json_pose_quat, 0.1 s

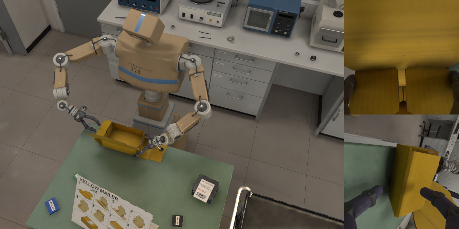R 446 -204 929, 7 87 -49, -15 50 85, 58, tips 0 -38 146, 0 37 146. L 450 86 877, 1 -75 -66, 100 1 0, 126, tips 0 80 143, 0 -77 144. Base. Camera 1348 584 2506, -58 -19 -79, -32 95 1
{"right": {"position": [0.446, -0.204, 0.929], "rotation": [0.069, -0.048, 0.863, 0.499], "gripper": 0.058, "thumb": [0.000, -0.038, 0.146], "index": [0.000, 0.037, 0.146]}, "left": {"position": [0.450, 0.086, 0.877], "rotation": [0.294, 0.642, 0.646, -0.289], "gripper": 0.126, "thumb": [0.000, 0.080, 0.143], "index": [0.000, -0.077, 0.144]}, "base": [0.000, 0.000, 0.000]}

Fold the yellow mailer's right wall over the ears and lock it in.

{"right": {"position": [0.446, -0.184, 0.926], "rotation": [0.070, -0.045, 0.863, 0.499]}, "left": {"position": [0.450, 0.086, 0.876], "rotation": [0.294, 0.641, 0.647, -0.291], "gripper": 0.125, "thumb": [0.000, 0.049, 0.152], "index": [0.000, -0.028, 0.151]}}
